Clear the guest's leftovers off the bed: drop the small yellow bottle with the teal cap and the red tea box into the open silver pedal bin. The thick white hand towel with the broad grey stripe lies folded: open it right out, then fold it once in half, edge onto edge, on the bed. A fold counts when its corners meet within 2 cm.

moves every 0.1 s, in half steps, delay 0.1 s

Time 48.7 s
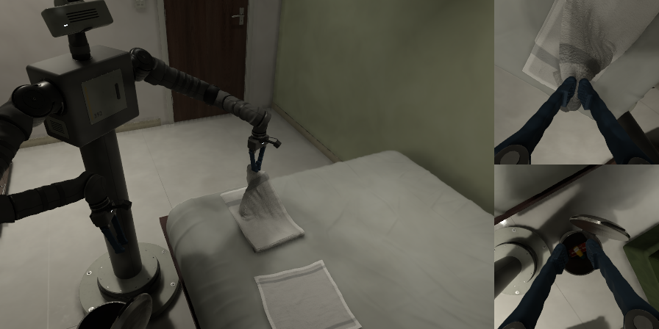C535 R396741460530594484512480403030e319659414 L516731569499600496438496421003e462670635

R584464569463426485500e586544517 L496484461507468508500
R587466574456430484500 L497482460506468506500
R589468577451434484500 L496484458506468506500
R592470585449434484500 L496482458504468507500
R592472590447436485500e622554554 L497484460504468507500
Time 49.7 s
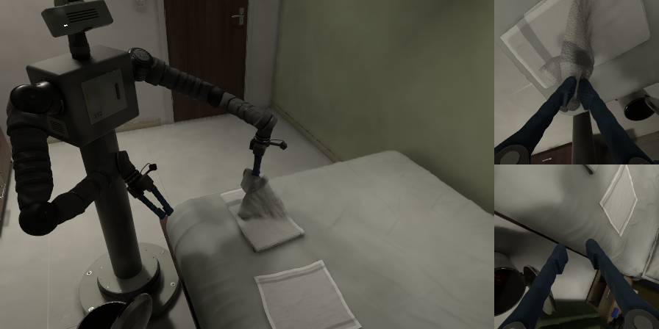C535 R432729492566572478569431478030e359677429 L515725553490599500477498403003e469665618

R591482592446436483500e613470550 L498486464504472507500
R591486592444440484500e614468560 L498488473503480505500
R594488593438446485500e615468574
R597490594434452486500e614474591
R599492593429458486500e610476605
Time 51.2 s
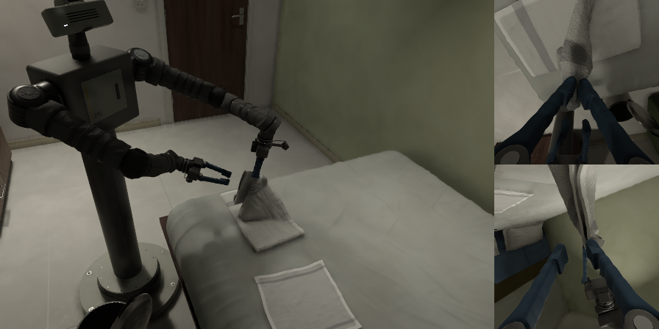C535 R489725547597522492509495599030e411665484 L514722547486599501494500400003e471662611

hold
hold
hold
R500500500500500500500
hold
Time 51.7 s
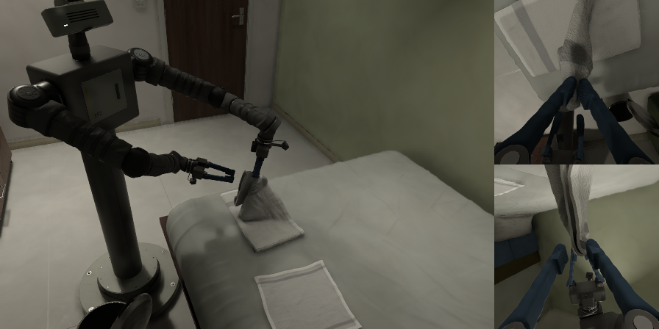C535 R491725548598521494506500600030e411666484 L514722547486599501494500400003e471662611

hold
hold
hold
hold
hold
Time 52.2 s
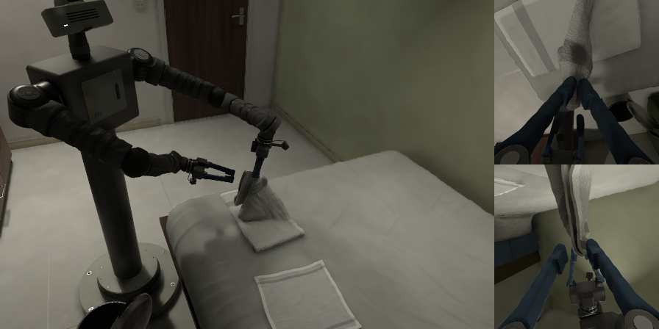C535 R491725549598521494506500600030e411666484 L514722547486599501494500400003e471662611

hold
R503502501497500499490
R518510508487498501500e500504516
R534516515475494501500e501508530
R541518518475494501500e499510531
R538514513482496501500e498512524
R533510509e496512516
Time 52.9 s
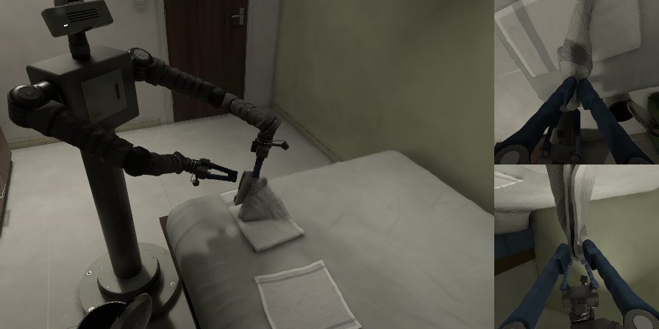C535 R495727550598520494504510599020e411667488 L514722547486599501494500400003e471662611

R529506506e495510512
R520504502e497506506
Re499502503
R504500500
hold
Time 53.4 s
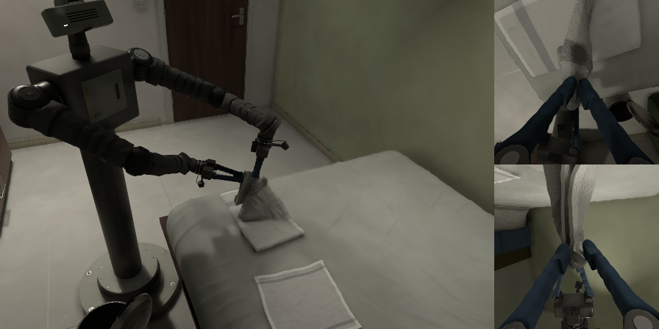C535 R500728551598520494503513599020e410669491 L514722547486599501494500400003e471662611

hold
hold
hold
hold
hold
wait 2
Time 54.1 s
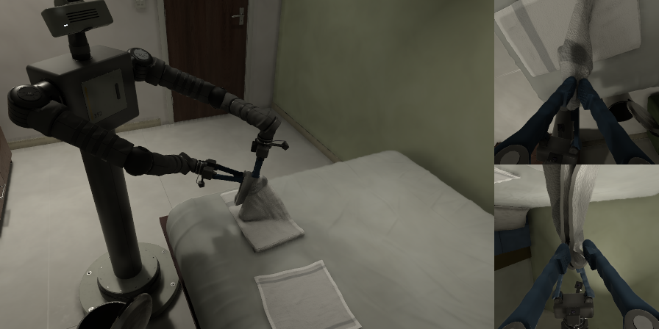C535 R500728551598521494503513599020e410669491 L514722547486599501494500400003e471662611

hold
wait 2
R501500502
R502502508e498508504
R504502514e493514509
R508504514e492516510
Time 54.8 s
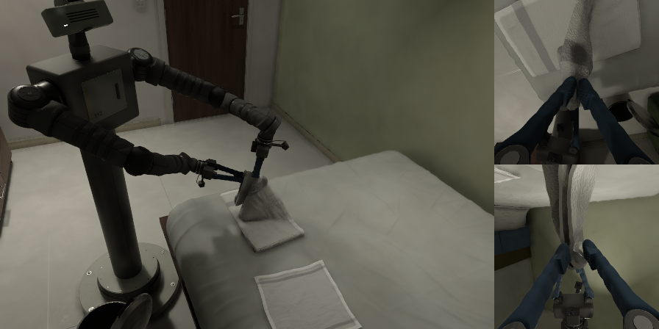C535 R501728552598521494503513599020e410669491 L514722547486599501494500400003e471662611

R513502506e492514507
R513502495e492512495
R511502487e492512486
R510502482e492512482
R513502483e492512486
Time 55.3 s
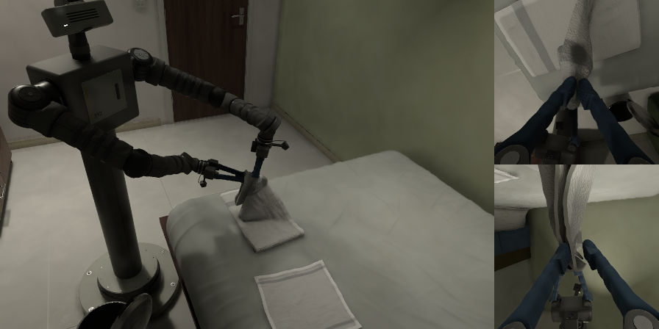C535 R502729552598521494503513599020e409672492 L514722547486599501494500400003e471662611

R516502491e491512493
R518502499e493512504
R517502506e494512510
R518502510e495510515
Re497508511
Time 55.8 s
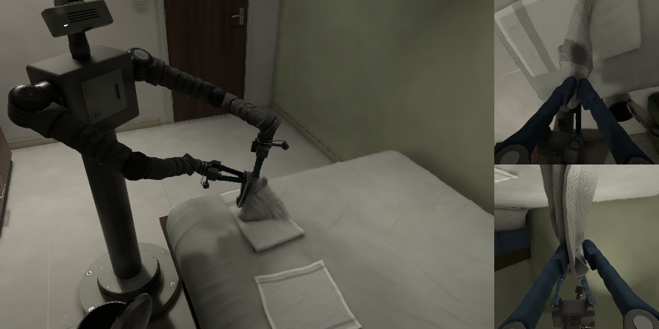C535 R506729551598521494503513599020e407674491 L514722547486599501494500400003e471662611

R508500505
hold
hold
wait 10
R501500497498500501492
R499500494498500501487
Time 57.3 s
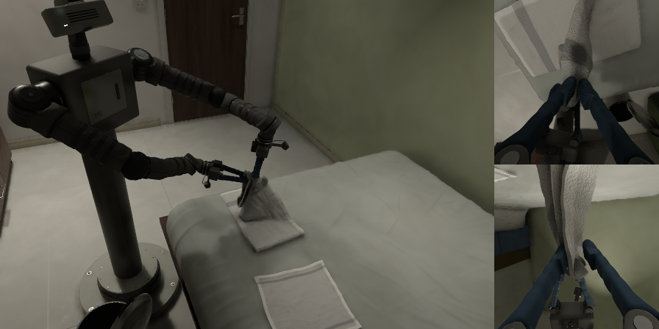C535 R507729552598520494503513599020e407675492 L514722547486599501494500400003e471662611

R499500491
R501500490500500500480
R502500492
R503498494
hold
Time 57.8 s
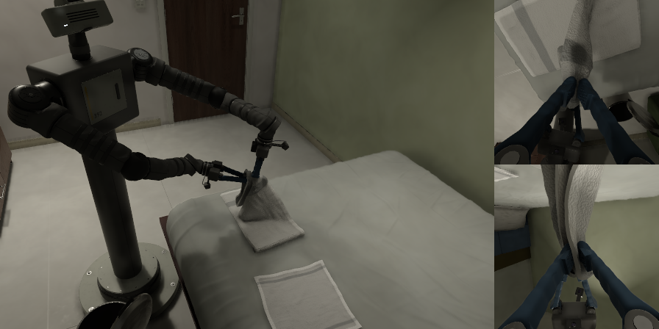C535 R507729550598521494503514599002e407675491 L514722547486599501494500400003e471662611

hold
hold
hold
hold
hold
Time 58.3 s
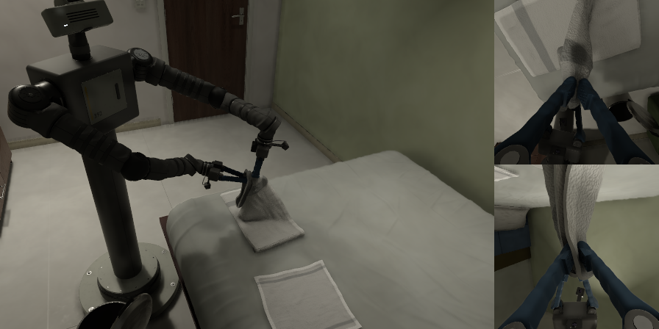C535 R507729550598521494503514599002e407675491 L514722547486599501494500400003e471662611

hold
R496506500
R492510502
R488516503
R488516503
R488516503
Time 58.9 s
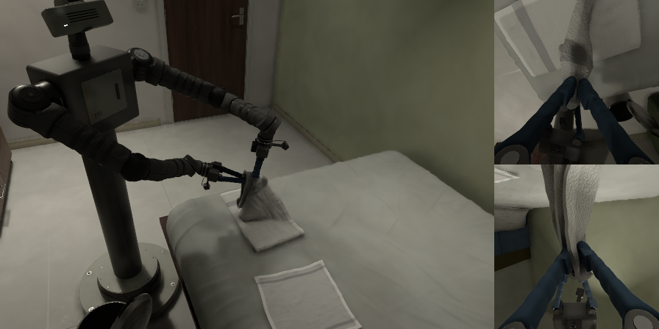C535 R506731550598521494503514599002e406676491 L514722547486599501494500400003e471662611

R489516504
R487518505
R485518506
R484518505
R486516504
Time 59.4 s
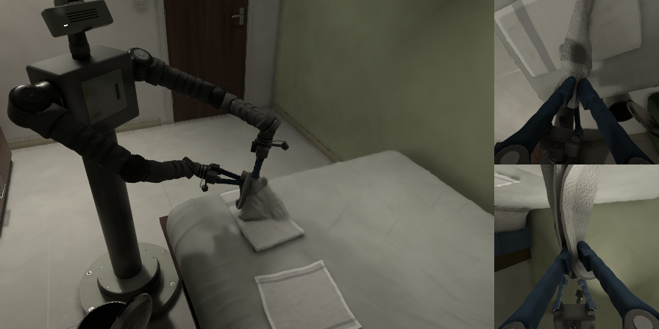C535 R503734551598521494503514599002e405678492 L514722547486599501494500400002e471662611

hold
hold
R498502501
hold
hold
hold
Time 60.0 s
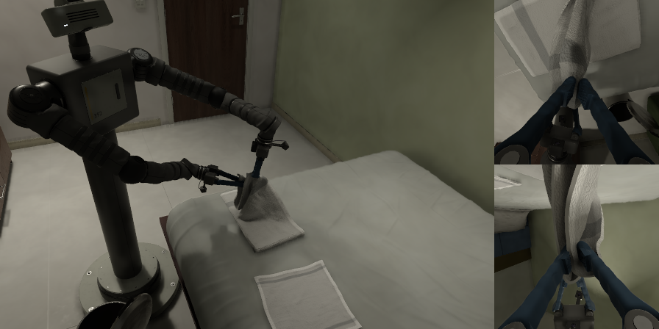C535 R502736551598521494503514599002e404679492 L514722547486599501494500400002e471662611

hold
hold
hold
hold
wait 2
R487508498514506501500 L507498519498510497500
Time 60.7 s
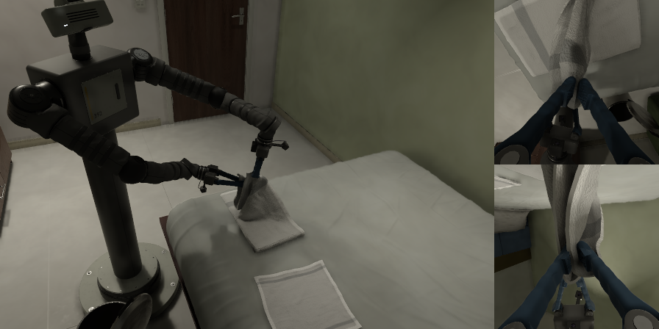C535 R502736551598521494503514599002e404679492 L514722547486599501494500400002e471662611

R475518496528512500500 L515494538497520495500
R463526496539518500500 L522492557496528493500
R459528497544522500500 L525490562496532493500
R458530495546524499500 L526494564496534493500
R458530495546524499500 L525500562496534493500
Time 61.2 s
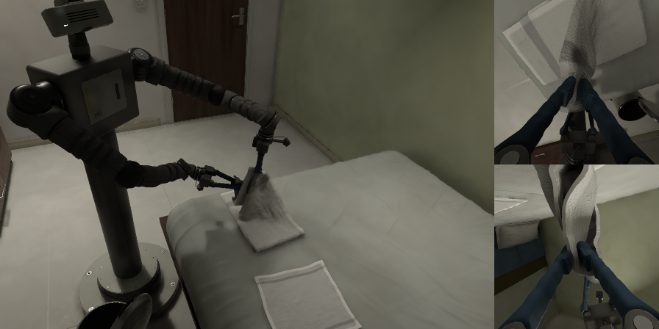C535 R497739551597523489513493599002e400684492 L517721555489599500479498402002e470662617

R460530491546524499500 L524508560496532493500
R463530489547522500500 L524518560496532493500
R468530484545522501500e469530499 L522538561495536491500
R471530482544522500500 L521558564494540490500
R477526481544522500500 L520578565494542490500
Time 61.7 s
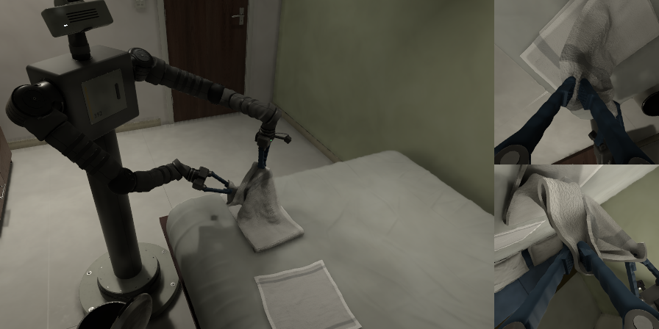C535 R489746548594528482529461587002e391693493 L522726568494600499455496411002e466665628

R482524481544522500500 L520590565494542490500
R487520478547524500500 L518598566494542490500
R489520477547524500500 L518602566494540490500
R493518476547524500500 L518602566494540490500
R493520476544522500500 L518604566494540490500
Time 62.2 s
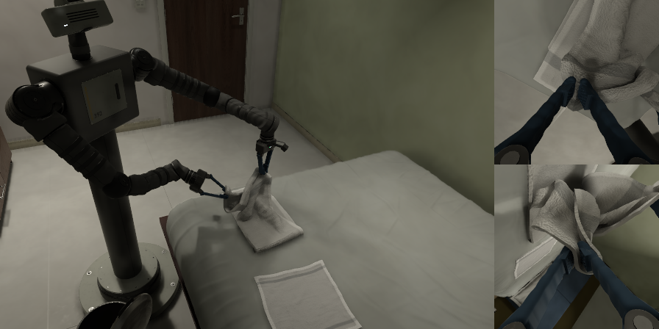C535 R486750544591534477540439568002e387697492 L526743580499600495434496425002e461671634

R495520473544522500500 L520604565494540490500
R496522470546522499500 L519602563494540490500
R498520469547522500500e484510484 L516596558494540490500
R498520469547522500500e485508483 L512588551496538489500
R498520469547524500500e484508481 L507576535497528490500
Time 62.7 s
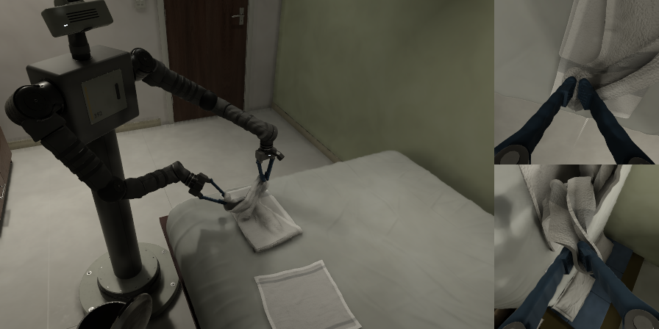C535 R486754538587542476549421536002e382701490 L529764593503599490415497447002e455679636

R498520469547524500500 L502562520
R498520469546524499500 L497552502
R499520466544522500500 L490546492
R497522467544522500500 L488544484500502500500
R498520469547522500500 L486544480
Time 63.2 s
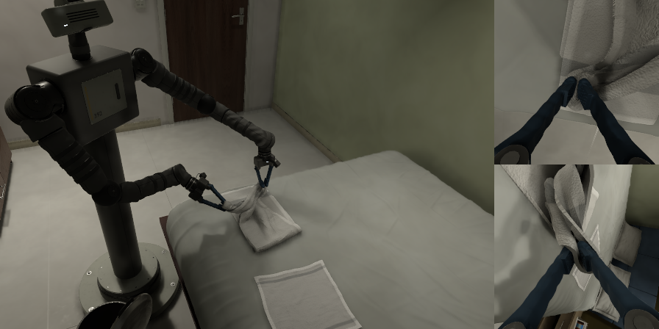C535 R485758533584549476552415506002e379702487 L529775594505599489412499453002e454682634

R496520470547522500500 L485542479
R499518470544522500500 L486540480
R500514479532516500500 L491528484
hold
L498506497
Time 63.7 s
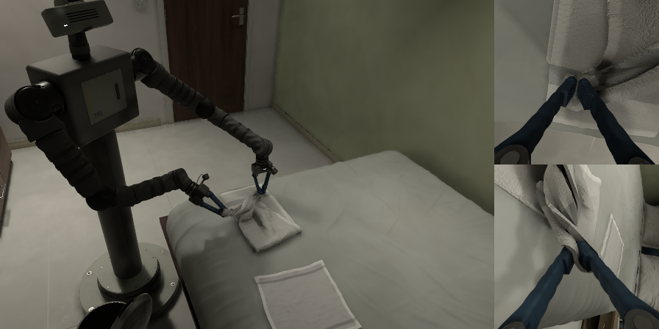C535 R485761527581556480551417475002e375704484 L526782591505599489411499453002e453685629

R499500498
hold
hold
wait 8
R504508511
R510516524 L500502500
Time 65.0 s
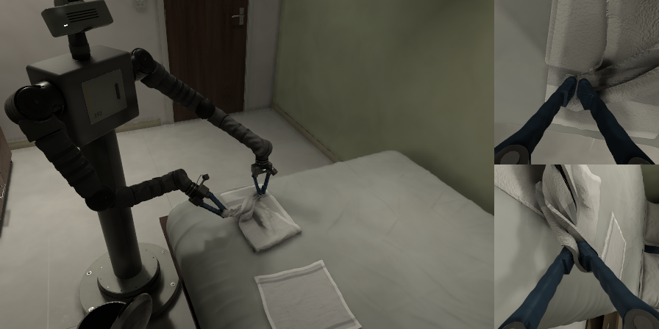C535 R485762527581556480550418473002e374704484 L526782590505599489411499453002e453685629

R514524536 L500506500
R514526540 L500510500500500500513
R514526540e525490546 L500508500
R513524539 L499504503500500500528
R511518526 L501500502
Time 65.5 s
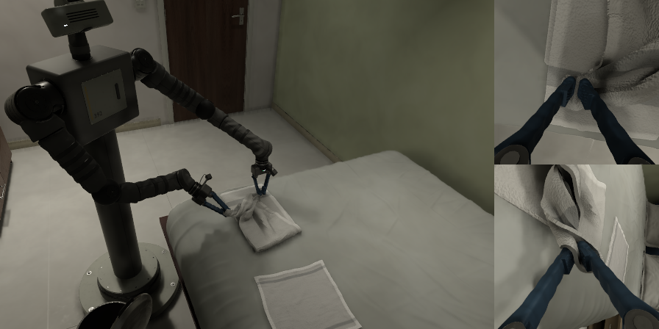C535 R487766534581556480550418473002e377704491 L526784590505599489412499453012e453685628

L500498500
L500498500
R499500503
hold
L499500498
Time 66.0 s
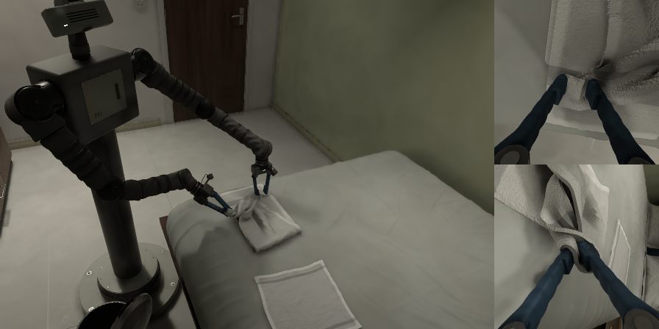C535 R489768536581556480550418473002e380703495 L526783591505599489411499454030e453685629

L496500498
L494502497
L494506497
L496508498
L498508497
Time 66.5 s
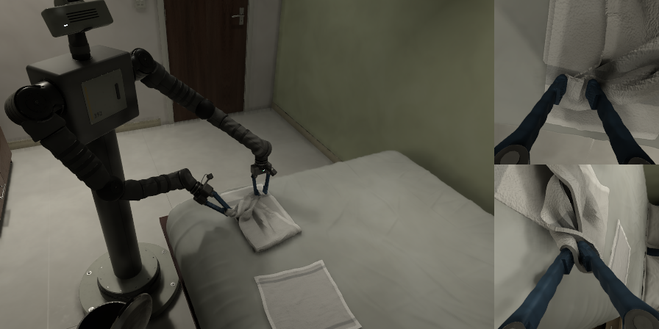C535 R488768536581556480550418473002e379703495 L526784590505599489411499453030e452686629

L499506498
hold
L497504499500500500490
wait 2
L499504498
hold
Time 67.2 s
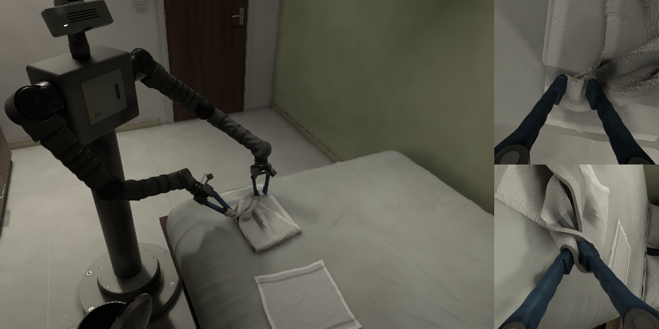C535 R488768536581556480550418473002e379703495 L525784590505599489411499454026e452686629

hold
L501502502500500500490
L501504502
L499504503500500500494
L501506502500500500494
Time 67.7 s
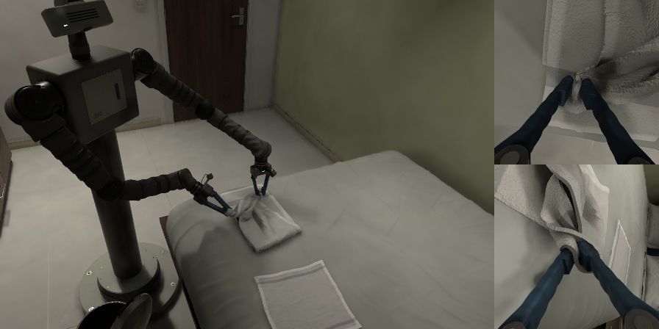C535 R488768536581556480550418473002e379703495 L525784590505599488411499454008e452686628

hold
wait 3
L500500500
L497478499
L492452498
L491436496
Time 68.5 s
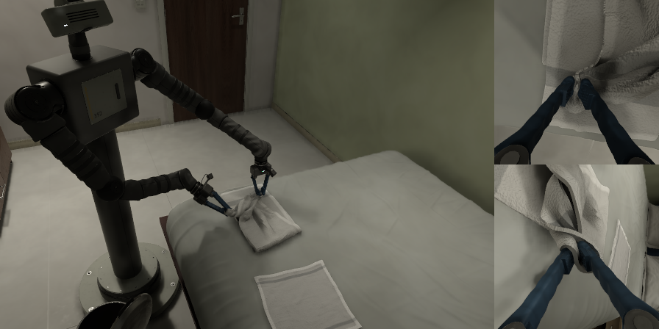C535 R488768536581556480550418473002e379703495 L525782590505599489411499454006e452685630

L489434497
L494452497
L495472499
hold
hold
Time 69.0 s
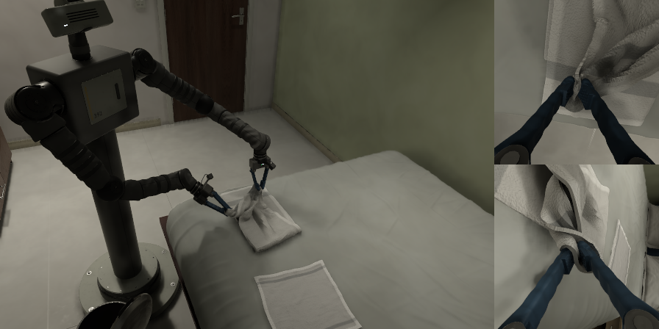C535 R488768536581556480550418473002e379703495 L524773589505599489411499454006e451683636

hold
hold
R501470490503500505500 L509468495498494492500
R502438480505498509500 L517436490497488483500
R504406467505498513500 L527402487495482473500
R503390461506498515500e502488432 L530384485493478469500
